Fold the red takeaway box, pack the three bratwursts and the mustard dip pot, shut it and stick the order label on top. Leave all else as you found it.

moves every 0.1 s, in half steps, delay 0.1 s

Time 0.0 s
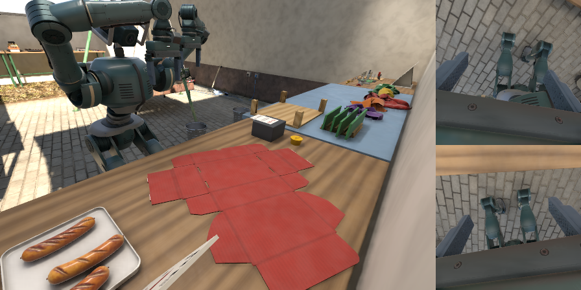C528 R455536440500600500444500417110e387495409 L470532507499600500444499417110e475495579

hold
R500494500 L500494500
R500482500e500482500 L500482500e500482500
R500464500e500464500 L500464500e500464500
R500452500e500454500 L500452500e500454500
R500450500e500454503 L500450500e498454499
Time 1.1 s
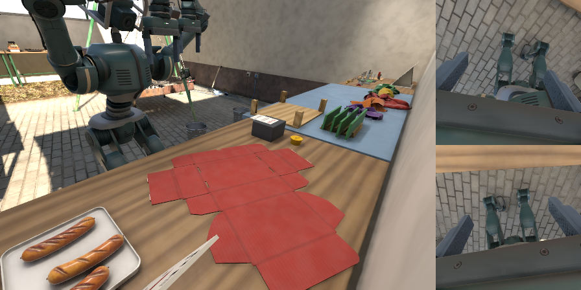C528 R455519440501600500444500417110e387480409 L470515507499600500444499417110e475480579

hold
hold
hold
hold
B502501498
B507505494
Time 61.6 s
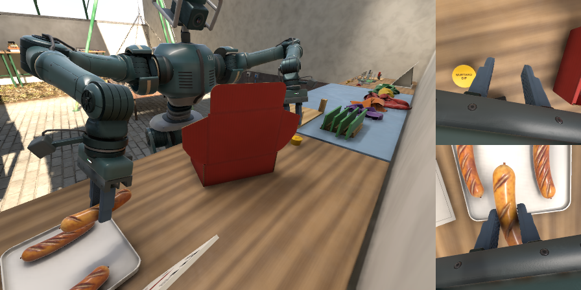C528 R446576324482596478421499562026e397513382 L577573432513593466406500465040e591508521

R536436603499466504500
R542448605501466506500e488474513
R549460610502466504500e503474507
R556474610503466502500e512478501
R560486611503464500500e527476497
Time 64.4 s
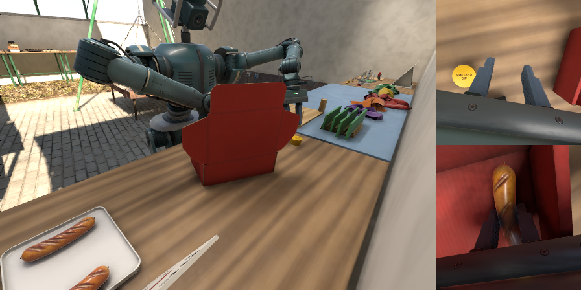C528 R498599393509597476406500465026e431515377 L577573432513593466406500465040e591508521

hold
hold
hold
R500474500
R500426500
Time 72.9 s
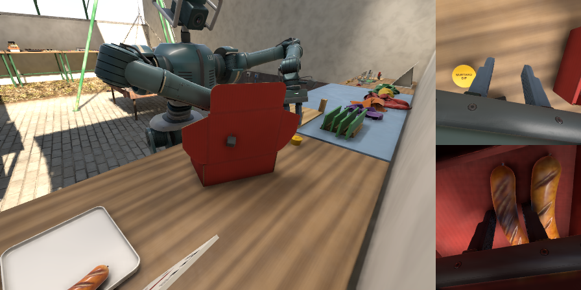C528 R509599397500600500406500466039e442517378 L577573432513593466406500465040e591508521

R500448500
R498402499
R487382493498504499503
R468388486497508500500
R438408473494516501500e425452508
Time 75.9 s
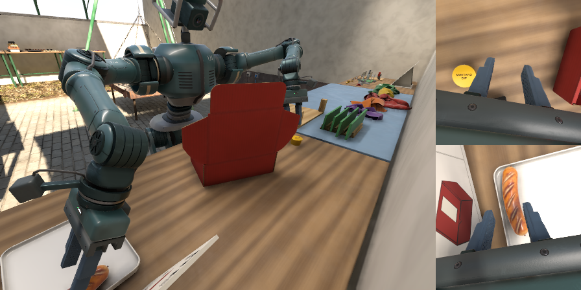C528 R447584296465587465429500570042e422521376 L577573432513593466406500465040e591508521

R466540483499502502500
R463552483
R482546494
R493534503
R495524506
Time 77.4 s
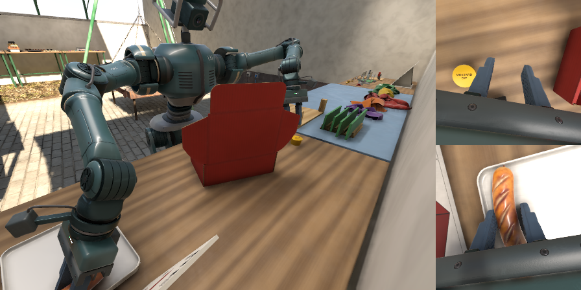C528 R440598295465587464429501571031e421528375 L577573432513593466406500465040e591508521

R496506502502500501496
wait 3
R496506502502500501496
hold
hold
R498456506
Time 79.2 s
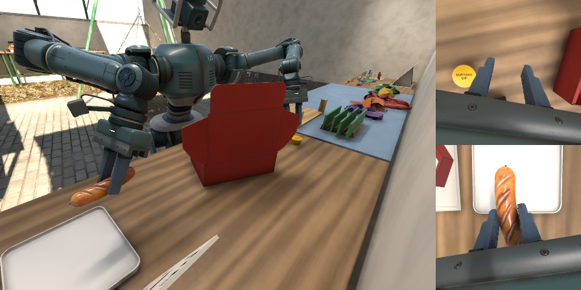C528 R448567332475587457415502553028e393511384 L577573432513593466406500465040e591508521

R543464608503480500500
R556480607503480500500
R565492604500478500500e540468492
R572502602500478500500e557462490
R573504600500478500500e573462488
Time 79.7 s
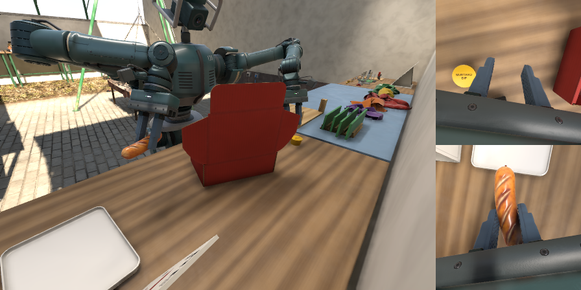C528 R460559360484587453407502536028e394506385 L577573432513593466406500465040e591508521

R576506600502478501500e581464487
R578508596503476500500e593468491
R588514586503472500500e605476495
R598522573500466500500e610484498
R605530559500462500500e610496501
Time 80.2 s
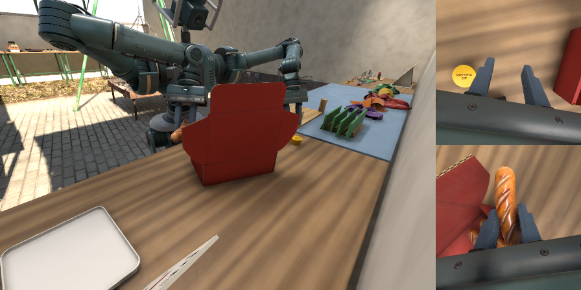C528 R480561384494587450401502515028e416497383 L577573432513593466406500465040e591508521

R612534547500460500500e606508503
R614538541500460500500e601516507
R612540540500458500500e595520512
R600556536500462500500e585530512
R583576528500470500500e576544508
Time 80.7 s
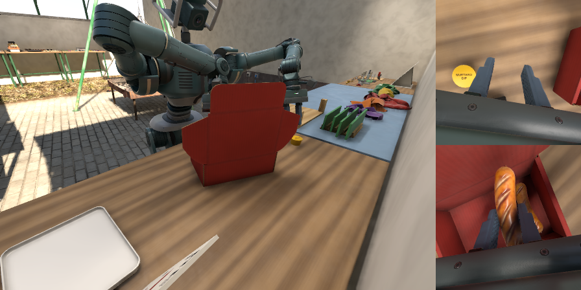C528 R508570397510586450402500480028e444499384 L577573432513593466406500465040e591508521

R553598516501480498500e559556504
R523610506
R506596502
R502568501
R500534500
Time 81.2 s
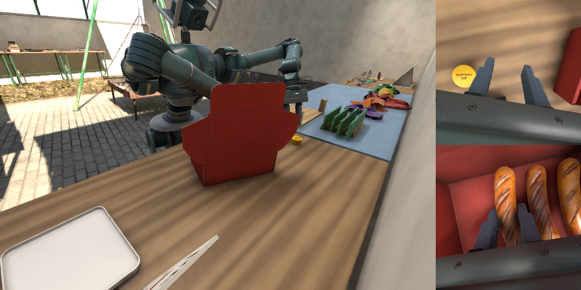C528 R520594401518586453406501466028e458512385 L577573432513593466406500465040e591508521

R499512502
hold
hold
R500500500502500501511 L529524538517480510524
R500492500 L558548577536462521500
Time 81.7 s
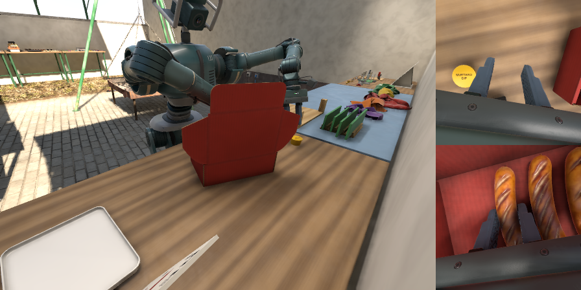C528 R520598401518586453406501466028e459515385 L577573432513594467407500464040e591508521

R501448498 L571562596543454526500
R498400499497500500500 L566556590541456525500e503514512
R486378495 L538534557527472514500e502506501
R468388489494498501500 L513510519
R436420473492496501500
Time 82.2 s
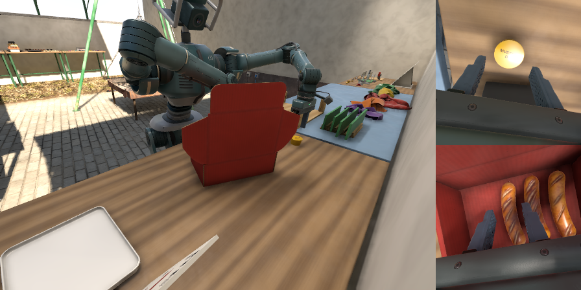C528 R518578401518586452406500465039e454505385 L591585452500600500424500435064e592512524

R405452458490496503500 L501500498500500500500
R389480449496498502500
R385496444503502500500
R386508442508504499500e344526493
R396514446510506500500e350534505
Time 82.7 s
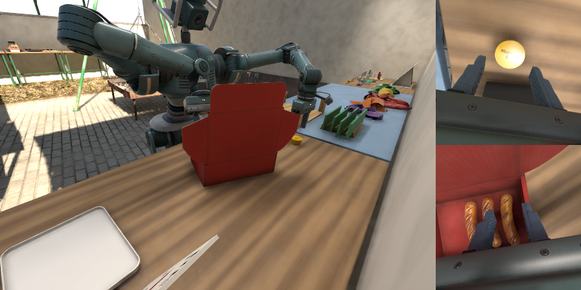C528 R492569389518585450407499464039e424499381 L591585452500600500424500435064e592512524

R435510467e410526509
R477504488 L500500500
hold
hold
L498538496
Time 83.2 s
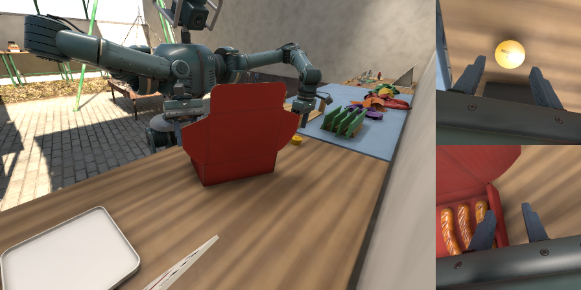C528 R481571383517586453406500466039e403504382 L591585452500600500424500435064e592512524

L497574493
L499578494
R500500500 L500556497e505530489
L500528500e504524498
hold
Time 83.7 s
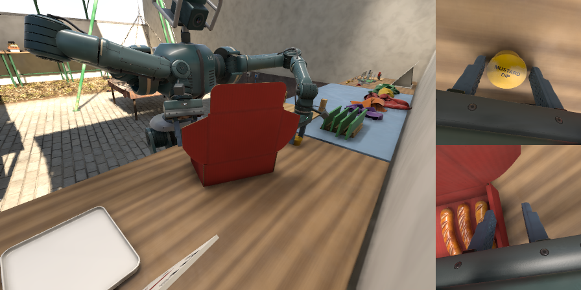C528 R481571383517586453406500466039e404504382 L591600451500600500424500436064e593518521

L500500500
L498500499500500500497
L500500500
L500500500500500500497
L500500500500500500497
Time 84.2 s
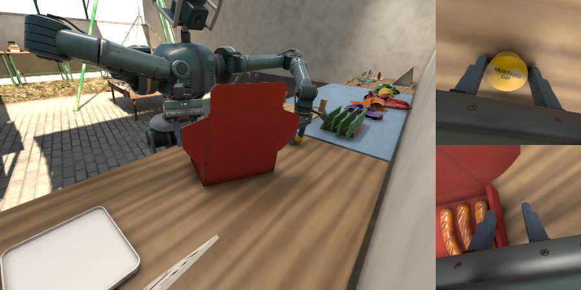C528 R481571383517586453406500466039e404504382 L591600451500600500424500435060e593519521

L500498500500500500497
L500500500500500500497
L500500500498500499497
L500500500500500500497
L500500500500500500497
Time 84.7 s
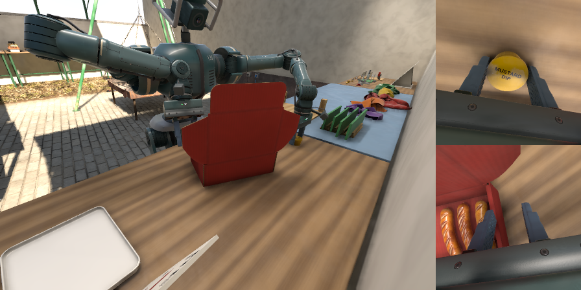C528 R481571383517586453406500466039e404504382 L591600451500600500424500435052e593519521

L500500500500500500497
hold
L500500500500500500497
L500500500500500500497
L500500500500500500497
hold
L500500500500500500497
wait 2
L495450496500498500500
L484404491
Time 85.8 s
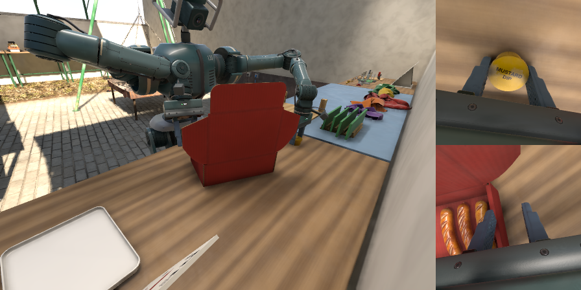C528 R481571383517586453406500466039e404504382 L591600451500600500424500435050e593519521

L452400470500494500497
L424426452500488503500e489458450
L409444439502486504500e486458428
L403450437502484504500e482462423
L398458436500484503500e477466419
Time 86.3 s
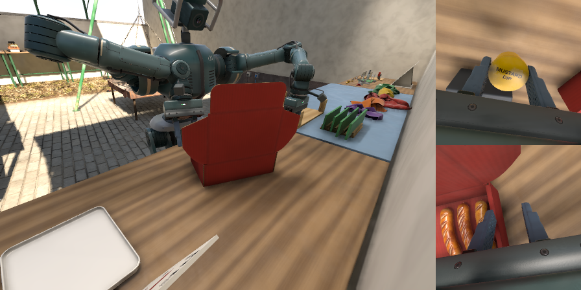C528 R481571383517586453406500466039e404504382 L577580442499600500429500430050e591510514

L398466436500482503500e471470417
L397476435500482503500e463474411
L394484435500480503500e456474411
L392492434500474500500e448482408
L399506434500468497500e443490409
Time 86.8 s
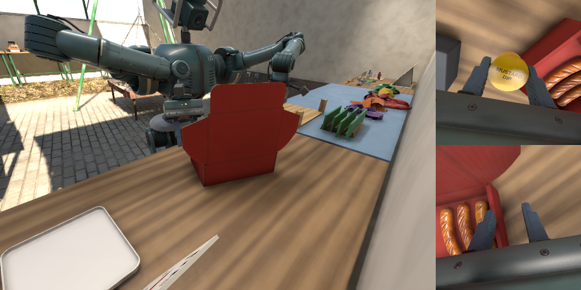C528 R481571383517586453406500466039e404504382 L551571425497600501442499419050e582502490

L420544444500464497500e448508418
L443580456500466497500e459526431
L470606476498478499500e478544449
L491614491
L503592500
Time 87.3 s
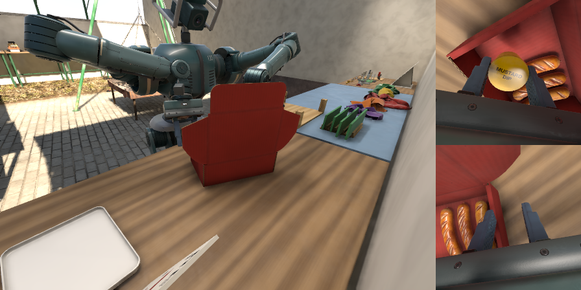C528 R481571383517586453406500466039e404504382 L532585411500600501466501406050e570506470

L502560501
L500528500
hold
hold
hold
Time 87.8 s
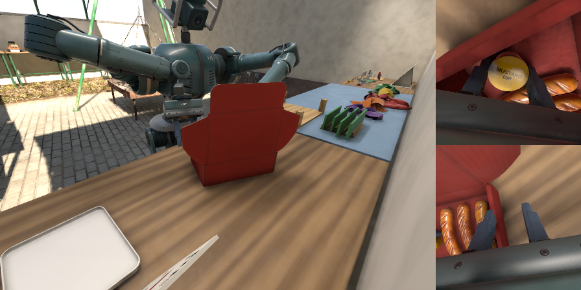C528 R481571383517586453406500466039e404504382 L532599411500600500466500406050e570513467

hold
L502502501500498500512
hold
L502502501500500500500
hold
L500472500
L500422500
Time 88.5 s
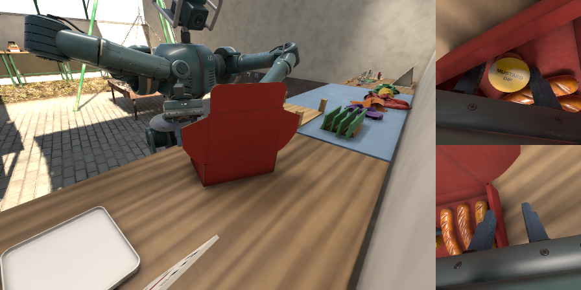C528 R481571383517586453406500466039e404504382 L532600412500600500467500406062e570513467

L509388504498504499497
L527382514496508495500e511434545
L552398528493516493497e525440565
L577422541488524489500e541456589
L597442551483534485497
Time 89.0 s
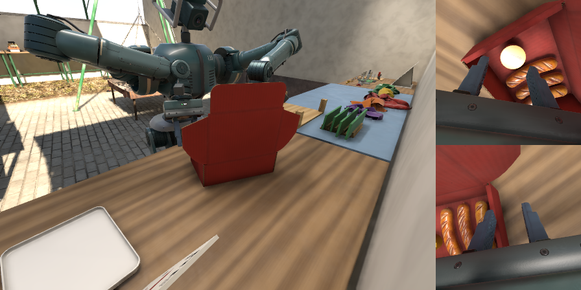C528 R481571383517586453406500466039e404504382 L538575415503600497461498408056e573500477

L608454552478540479500
L611462551476546475497
L611470551473550473500e540518638
L612476554471550472497e532534647
L610482560474546471500e524556651
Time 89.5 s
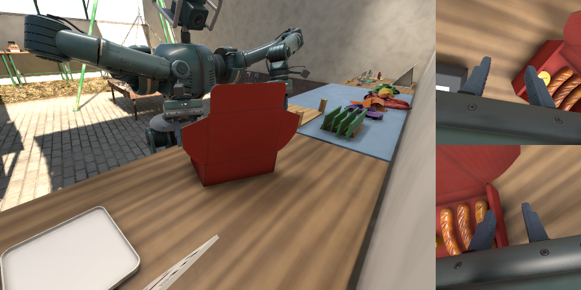C528 R481571383517586453406500466039e404504382 L565563428515595473428492431050e587499510

L607484563476544472497e509572650
L607486563476544472500e492580647
L582490550481534479496
L541496525491516489500
L511500505
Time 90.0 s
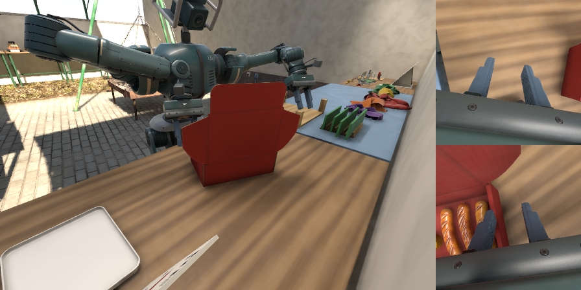C528 R481571383517586453406500466039e404504382 L591559443519581445406499465040e588516547

hold
hold
B499501496
B496503483
B491506464
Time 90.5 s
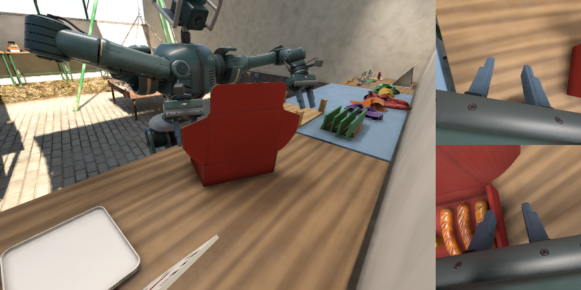C528 R481571383517586453406500466039e403504382 L592559444520581444406500467040e588517549

B487509448
B485511438
B485511435
L500500500 B486510439
B488508450
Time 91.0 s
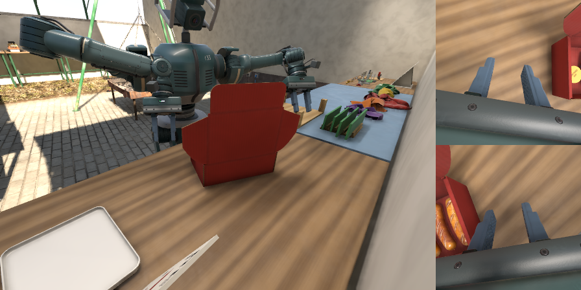C528 R460571389508586450401500484039e384504403 L580559429509581442401500485040e595517532

B492506466
B496503484
hold
hold
hold
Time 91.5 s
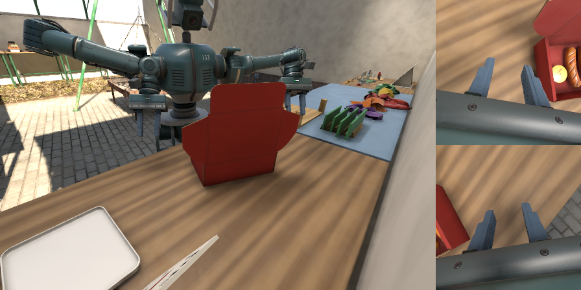C528 R448571395503586450400500495039e374504417 L572559421503581441400500495040e598517522

hold
hold
R543488492508526486497
R586476483517552473500
R609470483522562466500
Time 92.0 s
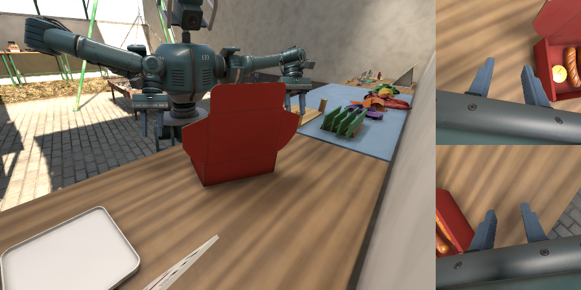C528 R454569394503588453400507507036e377503415 L572559421503581441400500495040e598517523

R606466483524562463500
R599456480527558460500e562490483
R592446475532552456500
R581434470537546453500
R566428464541538451500
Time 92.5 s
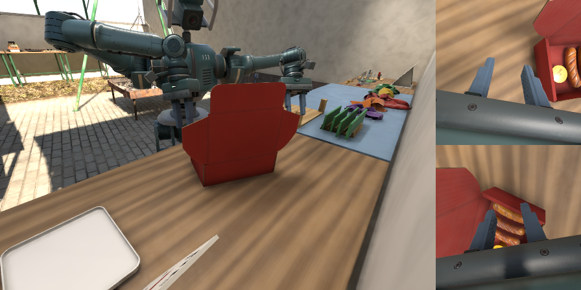C528 R480557388515595473425529560036e396500408 L572559421503581441400500495040e598517522

R549420459545532451500
R532418456551526453500
R519416454556520454500
R511418451557516455500
R508416451559516456500
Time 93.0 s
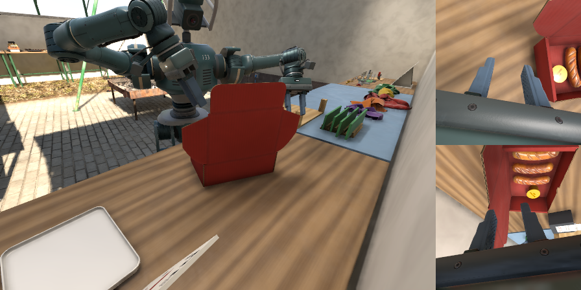C528 R490536377552585508456519588036e396507406 L572559421503581441400500495040e598517523

R507422456555514458500
R503450472534508473500
hold
hold
hold
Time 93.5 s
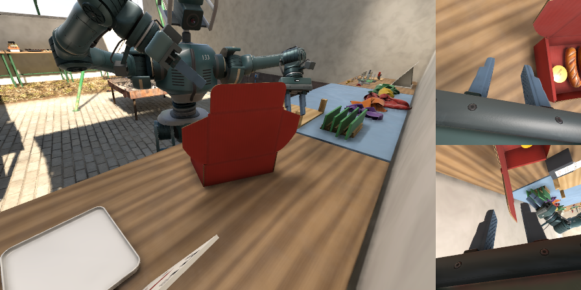C528 R491523370572564528465499594036e400512404 L572559421503581441400500495040e598517523

R500502497500502500500
hold
R515514506502500501494 L480512498504494501460
R544540517 L440534494510484503500
R561556522e521512495 L411550490515476503500
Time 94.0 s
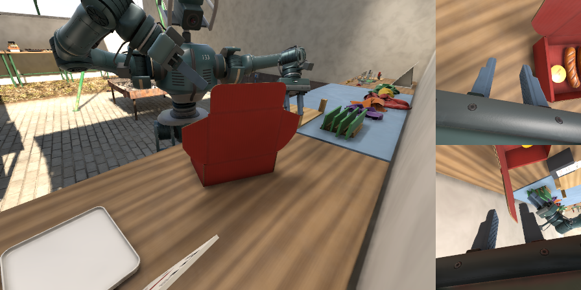C528 R493525371572564528466498594030e400513404 L569560421504582443400500492032e598516521

R559554521e525514493 L401556487516472505500
R541536515500502500470e515512496 L401558490516472505500
R520518507 L404560489516472505500
L427560492512478504500
L462558495
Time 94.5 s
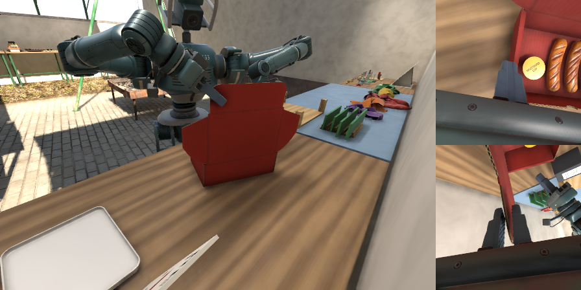C528 R504535375571564527466498594008e405516402 L544575418514590459405500468000e592506491

L490546500
hold
R499500504486500495500 L500518503503500502500
R496502509462500485500
R495502514444500479500
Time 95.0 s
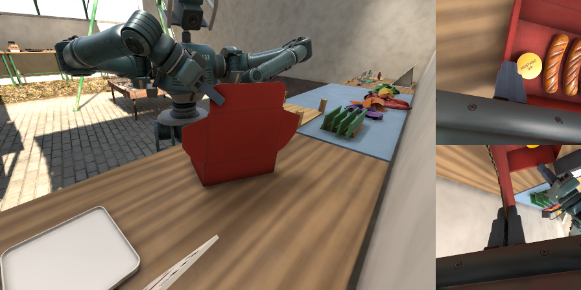C528 R504535375573564523466505594002e403516402 L542581417515590459406500466000e589507484

R495504514438500477500
R495508514435500477500
R496510512435500477500
R496512512435500477500
R497512508436502479500e455496521
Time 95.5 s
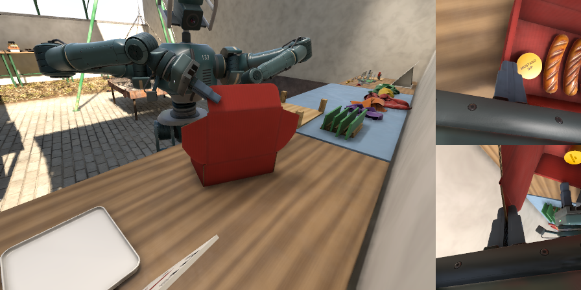C528 R502536380586551489473561574002e385518407 L542581417515590459406500466000e589507484

R497514508442500480500e464494519 Le498500496
R500514507449500482500e477528508
R500512507453498483500e480570503
R500514503453500483500e488602503 Le503512500
R502514501450500481500
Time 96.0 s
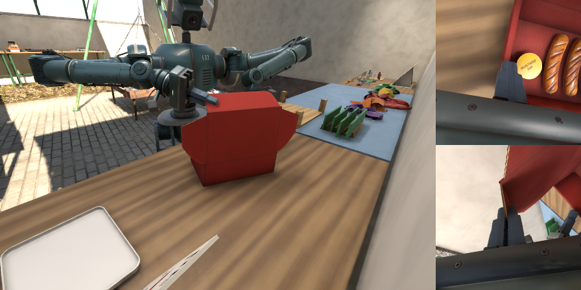C528 R501539383592524470487593536002e376525411 L542581417515590459406500466000e589507484

R502514501448500480500
R503512500451500482500e506614522
R504510501455498484500e515620531
R504510498453500483500e525630543
R504514495445502480500e533630554
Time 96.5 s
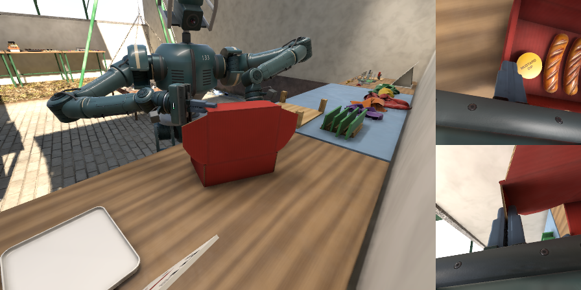C528 R501542384594495467503600492002e375555416 L542581418515590459406500465000e589507484

R501514491438502477500 L500518503
R503514490436502476500
R503508490460502483526
R503496490506504502500
R503490492543504516500e491474486
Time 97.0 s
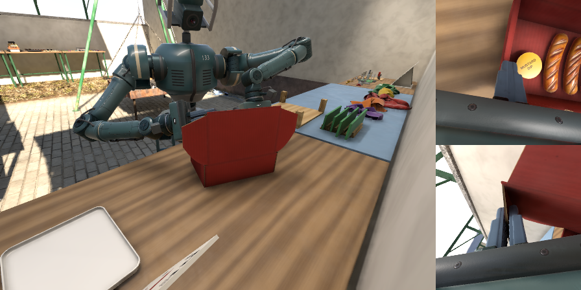C528 R500545383591466476519585452010e383578426 L542581417515590459406500466000e589507484

R502492497561502522500e492474484
R503492500562500523500e501478481
R503488500562500523500e510474473
R501486498560500524500e513464465
R501488496560500524500
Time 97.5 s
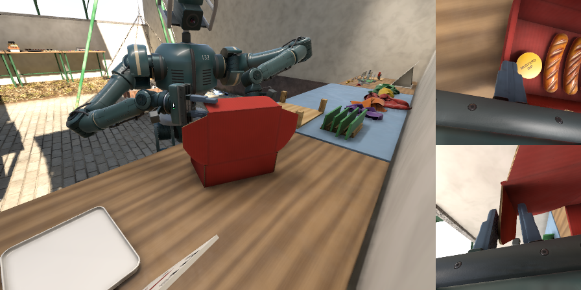C528 R501541383594501466500600502028e382572421 L542581417515590459406500466000e589507484

R482486501549500521512 L509504501502506501540
R439480513529498518500 L520474500496516499540e517490542
R413482518501490523539 L535448496487530498540
R420496511474480536500 L543440492477546498540
R444510499456472547500 L552452486474554498540
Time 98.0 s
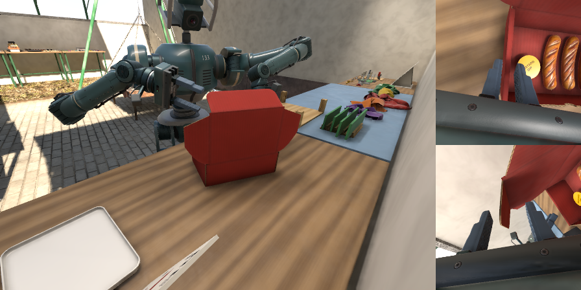C528 R488537386592528472479594526053e375558417 L546574417508587452402499481024e592507492

R463520490451468551500 L558456475472554497540
R469522488449468550500 L554450460478542496535
R473524486449468550500 L542446442487524498500
R476526482449468550500 L525456442494510498500e492476474
R480530483449468550500 L511480468e494482481
